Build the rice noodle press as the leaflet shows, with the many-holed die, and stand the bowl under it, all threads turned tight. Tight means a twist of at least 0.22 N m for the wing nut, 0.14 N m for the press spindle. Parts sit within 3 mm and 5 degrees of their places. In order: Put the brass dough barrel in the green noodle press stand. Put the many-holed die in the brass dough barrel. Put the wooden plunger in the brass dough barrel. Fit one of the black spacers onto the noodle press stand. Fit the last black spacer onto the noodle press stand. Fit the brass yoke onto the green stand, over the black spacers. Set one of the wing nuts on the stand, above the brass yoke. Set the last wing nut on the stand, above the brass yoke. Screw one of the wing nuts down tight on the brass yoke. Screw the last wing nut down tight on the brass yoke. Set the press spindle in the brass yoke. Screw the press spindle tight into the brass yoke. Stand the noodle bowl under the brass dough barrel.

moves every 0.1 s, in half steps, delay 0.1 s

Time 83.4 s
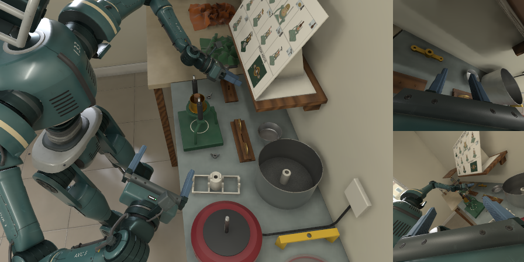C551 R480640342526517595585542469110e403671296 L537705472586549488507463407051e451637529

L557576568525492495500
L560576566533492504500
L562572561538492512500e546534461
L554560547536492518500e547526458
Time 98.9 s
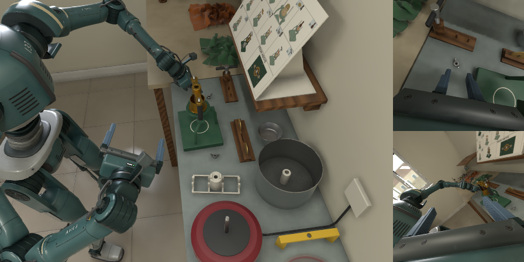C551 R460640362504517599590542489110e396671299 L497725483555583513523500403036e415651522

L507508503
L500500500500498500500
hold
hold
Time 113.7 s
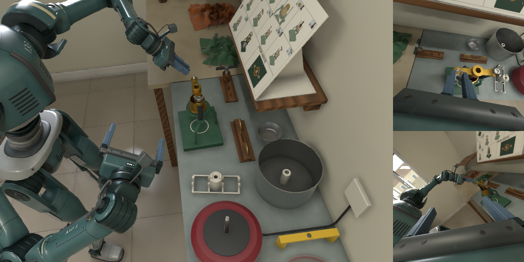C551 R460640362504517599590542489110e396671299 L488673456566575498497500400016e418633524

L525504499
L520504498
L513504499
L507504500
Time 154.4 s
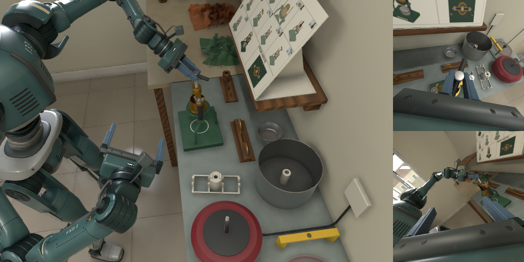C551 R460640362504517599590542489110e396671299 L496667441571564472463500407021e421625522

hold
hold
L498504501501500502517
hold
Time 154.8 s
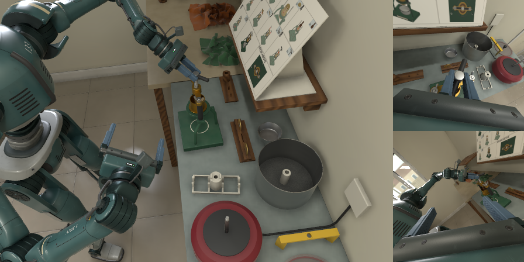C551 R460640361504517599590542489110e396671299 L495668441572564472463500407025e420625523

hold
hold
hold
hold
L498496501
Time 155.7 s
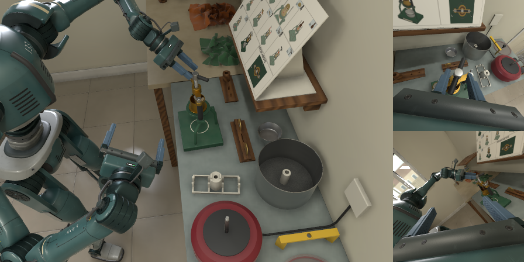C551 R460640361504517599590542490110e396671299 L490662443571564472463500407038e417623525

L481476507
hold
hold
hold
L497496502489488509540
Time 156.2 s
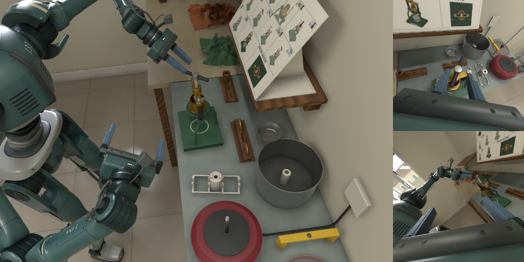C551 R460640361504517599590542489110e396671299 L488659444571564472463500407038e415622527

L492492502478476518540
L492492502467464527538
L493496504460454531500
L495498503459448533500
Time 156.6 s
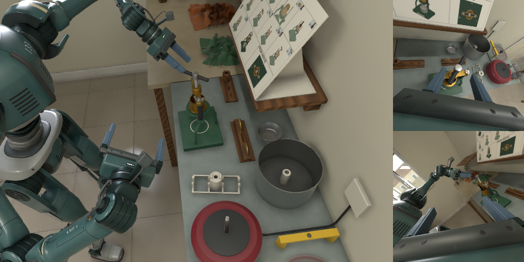C551 R460640361504517599590542489110e396671299 L487657444567570474484479404067e416622526

L498500501459446533500
L500500500459444533500e514492489
L501502502461442532500
L500502500464442533500
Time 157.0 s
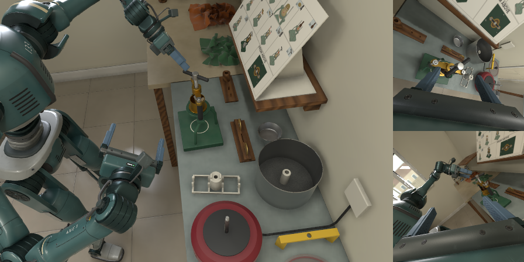C551 R460640361504517599590542489110e396671299 L486657445558578477529454416082e419621523

L502504499466440532500
L503504501467438531500
L503504501469438530500
L502502499471436529500
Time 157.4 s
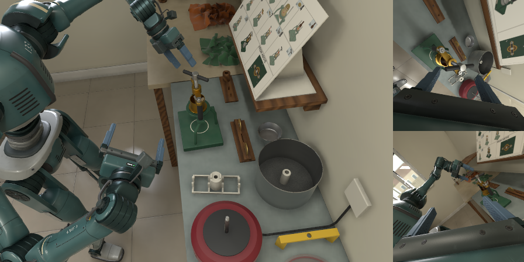C551 R460640361504517599590542489110e396671299 L487658445549585481570449451082e423621520

L502502499472434528500e518492483
L502502499475434529500
L501502502477432528500
L501502502480432526500
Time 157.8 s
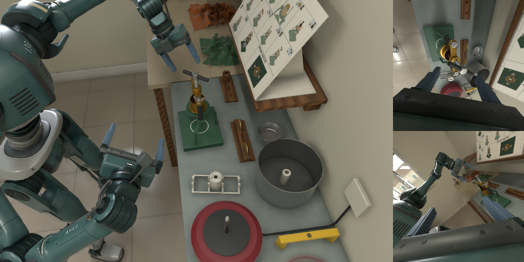C551 R460640361504517599590542489110e396671299 L487658444538591485592461500082e427620516

L501502502482432525500
L502500499482430525500
L500500500484428524500e513490483
L501500502486428523500
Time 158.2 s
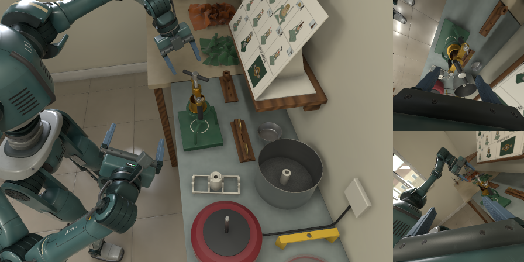C551 R460640361504517599590542489110e396671299 L487659445528595489585481550082e430619512

L501500502490428522500
L498500501492428521500
L498500501493428520500
L499500503495426519500
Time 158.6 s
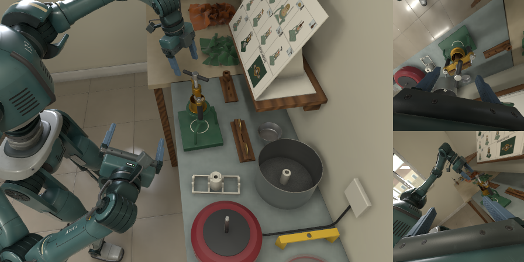C551 R460640361504517599590542489110e396671299 L487659445517598494550497587082e433618508

L498500501496426521500e513488478
L500498500500428519500
L498498501502432515500
L498500501503444512500
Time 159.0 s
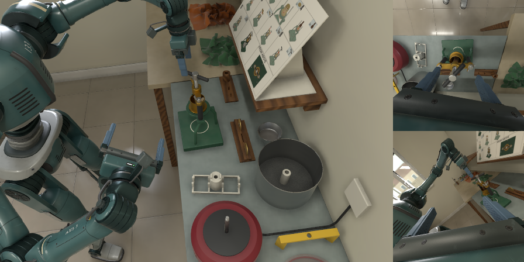C551 R460640361504517599590542489110e396671299 L487659445505600498500502600082e436616503

L498502501501460509500
L498500501500478504500
L500500500
hold
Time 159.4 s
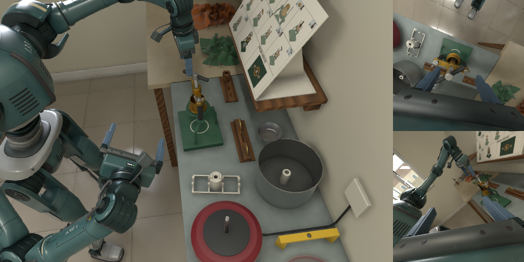C551 R460640361504517599590542489110e396671299 L487659445500600500474500597082e437617502

hold
L501516502500502500500
L501532502
L502544503500502500500
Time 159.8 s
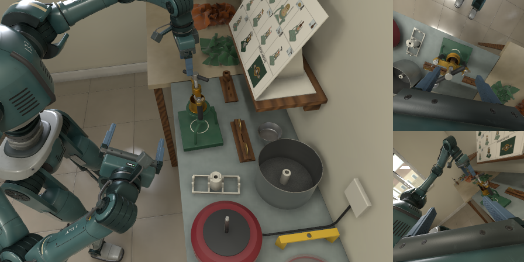C551 R460640361504517599590542489110e396671299 L487661446500600500475500597082e437618502

L500544504
L496530512
L487514522
L485504534
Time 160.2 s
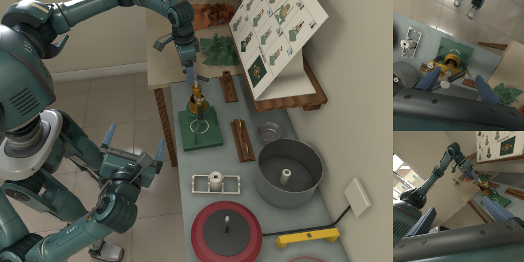C551 R460640361504517599590542489110e396671299 L486668447500600500476500597082e436621505

L490502541
L508502544
L526502543
L543502533e505494492
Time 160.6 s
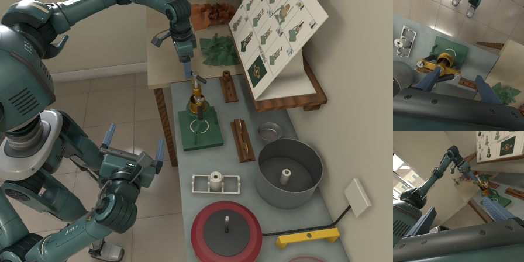C551 R460640361504517599590542489110e396671299 L486669455500600499476501597082e433622509

L551502519
L550500491
L543500470
L525500452
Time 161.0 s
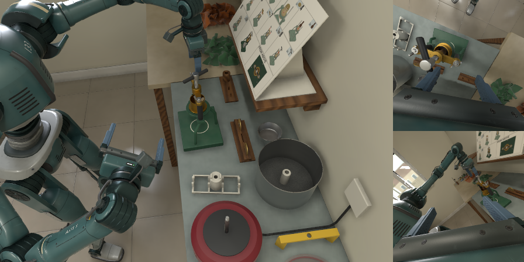C551 R460640362504517599590542489110e396671299 L496669457500600500476500597082e437621502

L505502446
L480502454
L458502469
L448502487
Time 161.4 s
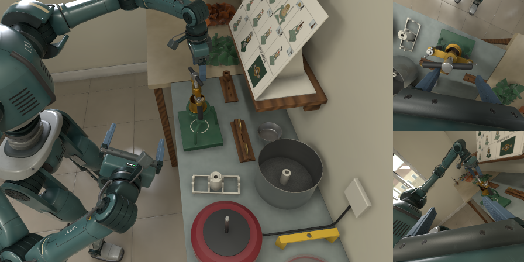C551 R461640361504517599590542489110e396671299 L495669448500600500476500597082e439621499

L447502501e482494532
L456500524e475494540
L472500542
L497500553
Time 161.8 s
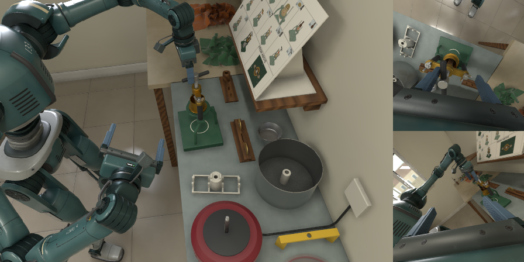C551 R460640361504517599590542490110e396671299 L485669449501600500476500597083e434621507

L519502552501500502500
L539502538
L549502520
L552502497
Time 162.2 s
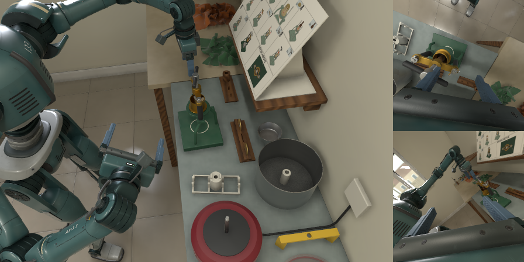C551 R460640361504517599590542489110e396671299 L490670458500600500476500597082e434622507

L547502474
L530502457
L510502447
L485502451
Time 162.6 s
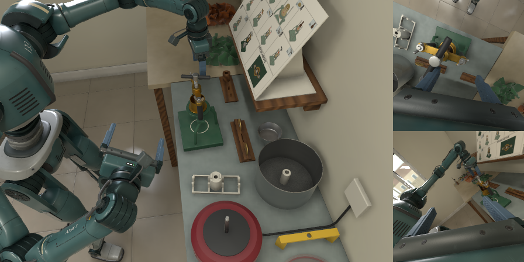C551 R460640362504517599590542489110e396671299 L498670453500600500476500597082e439622499

L467500464
L471500482
hold
hold
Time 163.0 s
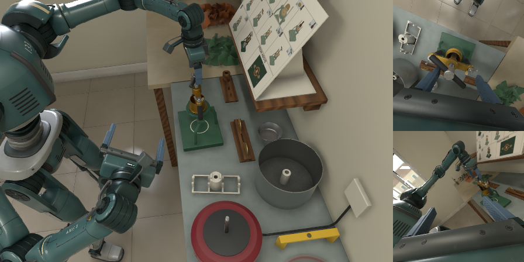C551 R460640361504517599590542489110e396671299 L493670447500600500476500597082e439622499

L500500500
L496500500e498494504
L478500499e492494514
L460500503e482494529
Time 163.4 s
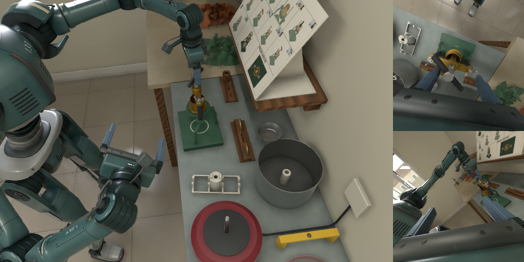C551 R461640361504517599590542489110e396671299 L491670447500600500476500597082e438621500

L456502519e475500540
L468502540
L491500552
L513500553
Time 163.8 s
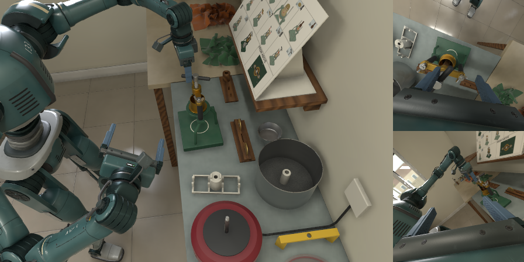C551 R460640361504517599590542490110e396671299 L485671453500600500476500597082e433622508

L533502541
L547502521
L554502501
L549502480
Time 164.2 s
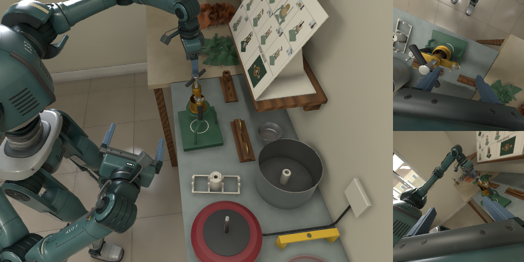C551 R460640362504517599590542489110e396671299 L493671458500600500476500597082e435622506

L533502462
L514502450
L489502451
L468502461
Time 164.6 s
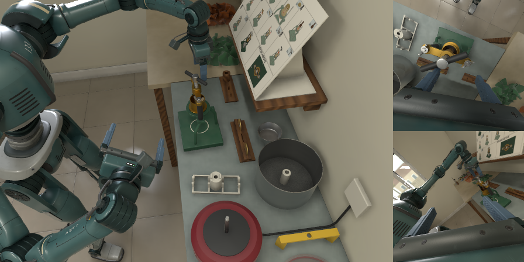C551 R461640361504517599590542489110e396671299 L497671450500600500476500597082e439622498

L452500478e489496521
L447500492e482494532
L453500514
L466502537
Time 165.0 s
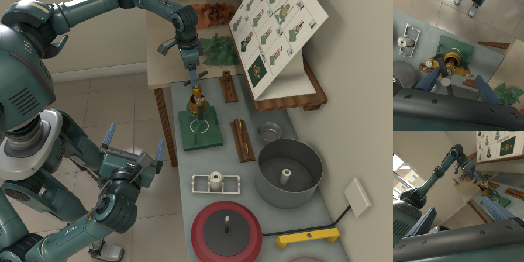C551 R460640361504517599590542490110e396671299 L487671448500600500476500597082e436622504

L487502549
L507502554
L528502544
L546502526
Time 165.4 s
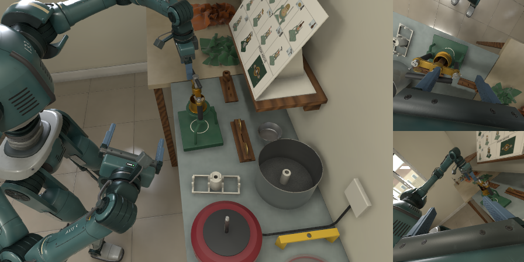C551 R460640362504517599590542489110e396671299 L487672457500600500476500597083e433623509

L554502505
L552502485
L538500466
L518500452
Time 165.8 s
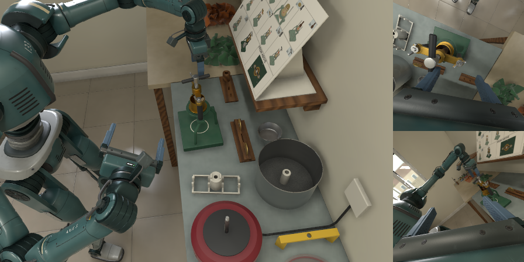C551 R460640362504517599590542489110e396671300 L497672455499600500476500597082e438623501

L494500450
L473502458e501494497
L465502472
L468500482
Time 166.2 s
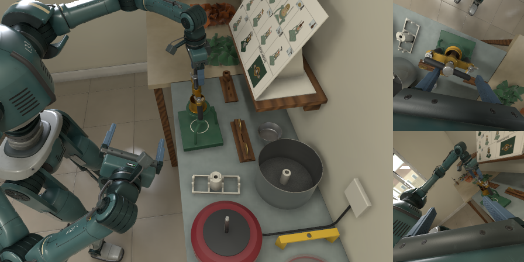C551 R460640361504517599590542489110e396671299 L493673447500600500476500597082e439622499

L493500476
L515502466
L519502473
hold
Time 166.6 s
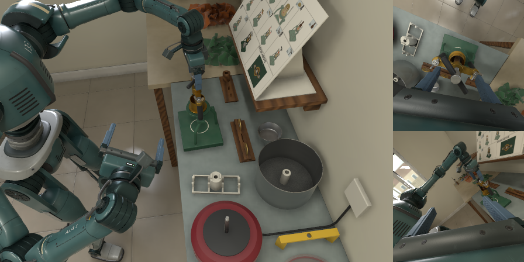C551 R460640361504517599590542489110e396671299 L494673441500600500476500597082e441622495

hold
hold
hold
hold
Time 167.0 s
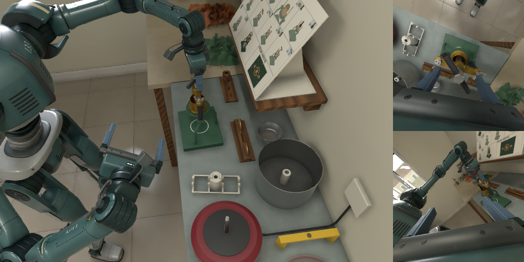C551 R460640361504517599590542489110e396671299 L494673441500600500476500597082e441622495

L500500500500500500460
L500500500500500500460
L500500500500500500460
L500500500500500500460
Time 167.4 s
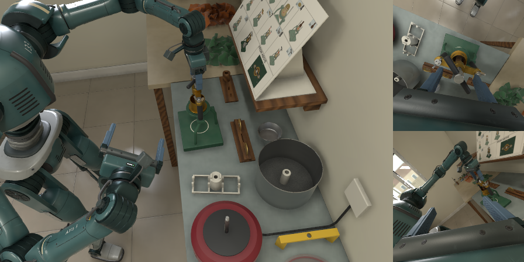C551 R460640361504517599590542489110e396671299 L494673441500600500476500597062e441622495

L500500500500500500467
hold
hold
hold
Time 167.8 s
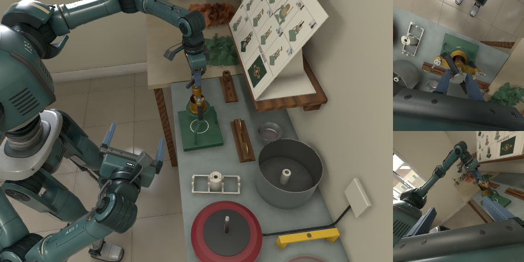C551 R460640362504517599590542489110e396671299 L494673442500600500476500597029e441622495

hold
hold
hold
hold
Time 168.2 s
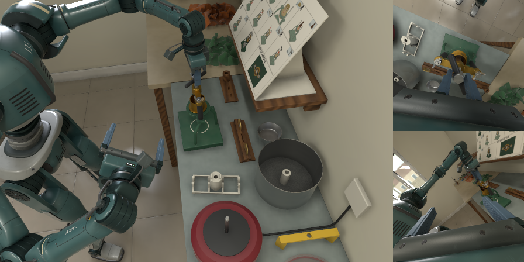C551 R460640362504517599590542489110e396671299 L494673442500600500476500597029e441622495

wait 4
L499500498500522500500
L499500498500560500500
L502500499500588500500
L502498499500598500500e498494501
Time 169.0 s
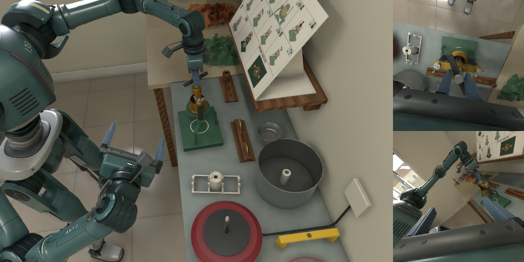C551 R460640362504517599590542489110e396671299 L494673442500600500511500599029e441623495

L502498499499598498500
L500500500499598498500
L500500500500592500500
L500500500501582502500
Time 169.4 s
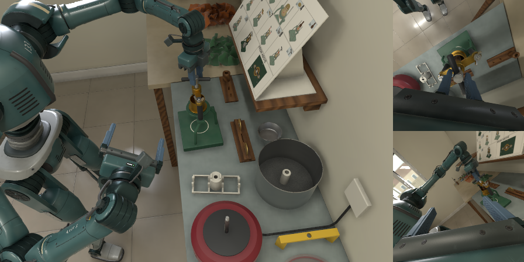C551 R460640362504517599590542489110e396671299 L494673441501600500572500569029e441623495

L500500500500570500497
L500500500500556500508
L500500500500538500500e498492501
L500500500500520500500
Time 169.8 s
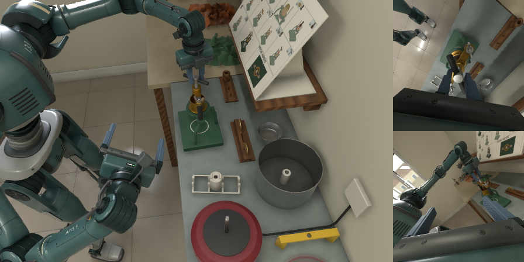C551 R460640361504517599590542489110e396671299 L494673441500600500593500536030e441623495

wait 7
L499500503
hold
hold
L499500503502504499520
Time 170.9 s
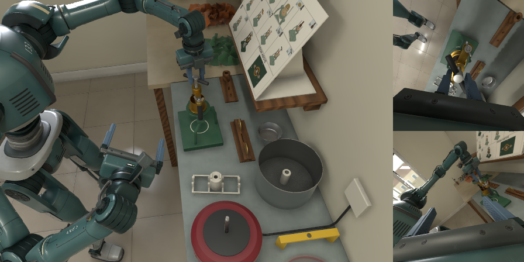C551 R460640361504517599590542489110e396671299 L494673441500600499594500535030e441622495

hold
hold
hold
hold
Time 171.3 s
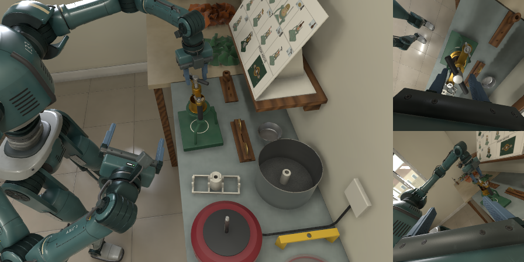C551 R460640361504517599590542489110e396671299 L494673442500600500594500533050e441622495

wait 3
L500490500
L499472498
L499460498
L500460500
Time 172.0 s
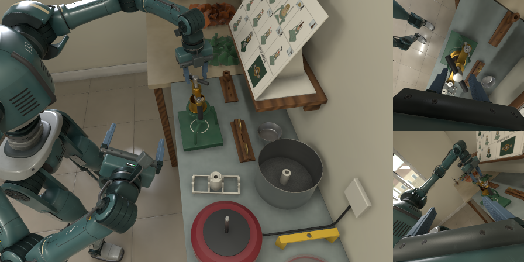C551 R460640362504517599590542489110e396671299 L494669441500600500594500533050e441620495

L501470502
hold
hold
L500500500
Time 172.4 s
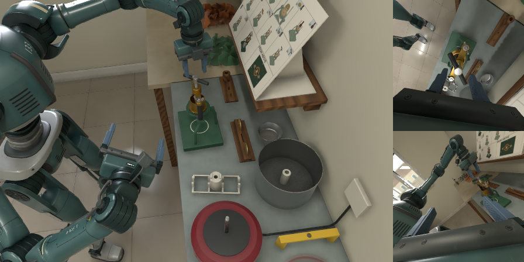C551 R460640361504517599590542489110e396671299 L494664442500600500594500533050e441619495

hold
L499496498497510499540
L495490496495526496540
L488484491494544490540
L479480484492560486540
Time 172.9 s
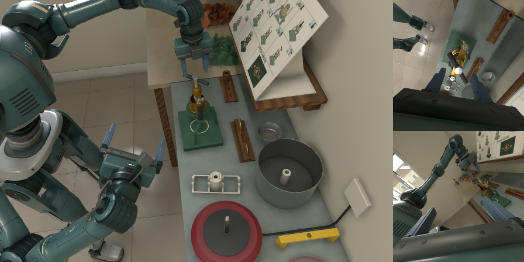C551 R460640361504517599590542490110e396671299 L493663441502600498598498521068e440619497

L474478480493568484538
L471480478493572481500e483496531
L468480477495572480500
L465480477497572479500
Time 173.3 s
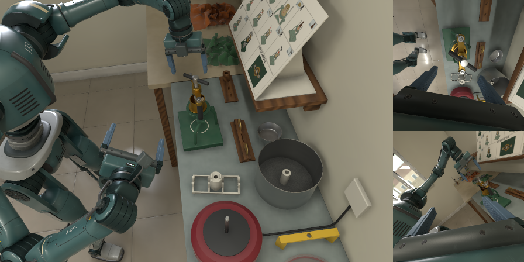C551 R460640361504517599590542490110e396671299 L488658437512599489595486473104e436619503

L464482475499572475500
L464480475501572474500
L465480477502570473500
L465480477504570472500e484496521
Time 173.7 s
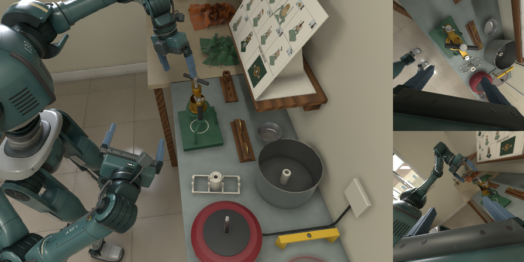C551 R460640361504517599590542490110e396671299 L480654432521596480565471430110e433620508

L465480477507570468500e485494518
L465478477508568467500e488496514
L467478476508566467500e487498517
L468478477510566466500
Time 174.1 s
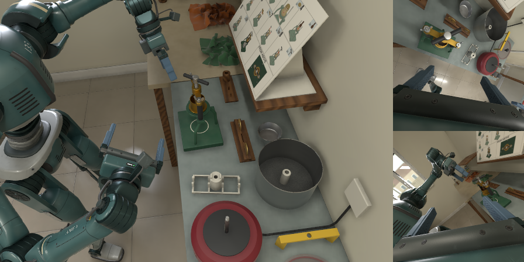C551 R460640361504517599590542490110e396671299 L473650427531591471515466407110e430619512

L468478477513566464500
L468476477514564461500
L469476479516560460500
L469478479516558460500
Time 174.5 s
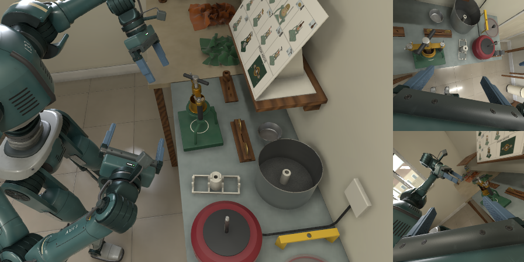C551 R460640361504517599590542490110e396671299 L466645422539584463463477410110e428618514

L473482481516550465500
L479486484513540471500
L486490492508526482500
L493496497
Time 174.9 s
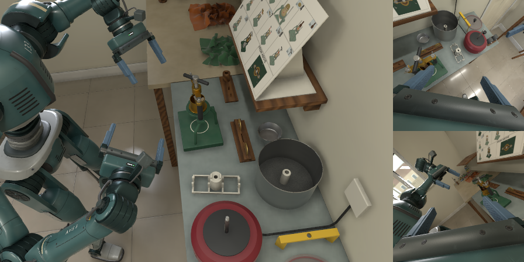C551 R460640361504517599590542490110e396671299 L461641419545578457432499426110e427618515

hold
hold
hold
B503502500
B509506500
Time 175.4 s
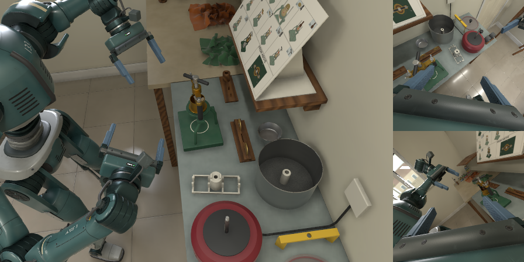C551 R460640361504517599590542489110e396671300 L460641419546577456431500428110e428618516

B519512500
B528519500
B537525500
L504502502500500500500 B544530500
